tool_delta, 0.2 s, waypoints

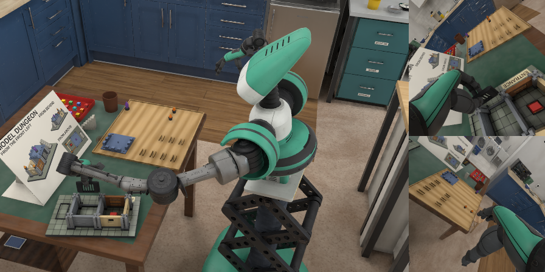R 155 940 1631, -1 100 0, -97 -1 23, 96, tips 15 -12 123, 21 106 124, 4 106 125, -13 107 122, -28 104 102. L -398 1109 1083, 0 100 1, 0 1 -100, 5, tips 15 -38 124, 23 -59 125, 6 -58 125, -10 -43 56, -22 -42 50. Base. Camera 1255, 2 62 78, 100 -4 0

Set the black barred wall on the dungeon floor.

R501500500t500500500i500500500r500500500 L498504510503501504495t501487496i499506498m500508496r500501500l501501501 B500500501
